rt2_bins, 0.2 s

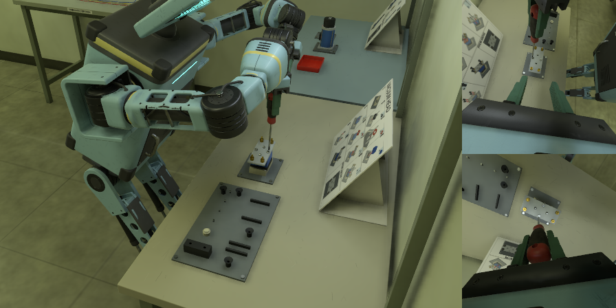R 422 40 236, 0 2 -100, -61 79 2, 33. L 388 205 263, 0 -66 -75, -100 0 0, 46. Base. Camera 694 -1068 856, -28 77 -57, 94 35 1

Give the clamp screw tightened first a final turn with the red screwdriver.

0 127 129 127 128 128 129 254 128 128 128 128 128 128 147 128 128 128
